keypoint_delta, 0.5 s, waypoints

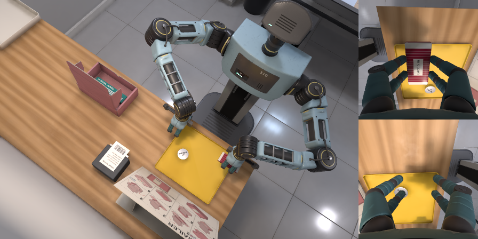R 110 1107 426, 0 100 2, 57 -1 82, 57, tips 18 -37 131, 19 37 131, -19 36 131, -19 -36 131. L 334 1101 267, -1 100 -1, -56 -2 -83, 42, tips 19 29 130, 19 -29 131, -19 -29 131, -19 29 131. Base. Camera 1215, 9 92 38, 99 -10 0

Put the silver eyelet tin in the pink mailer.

R533536399498499491502501499t500500500i500500500m500500500r500500500 L607472508510502516495500490t500490498i500515496m500514497r500485497 B500500500
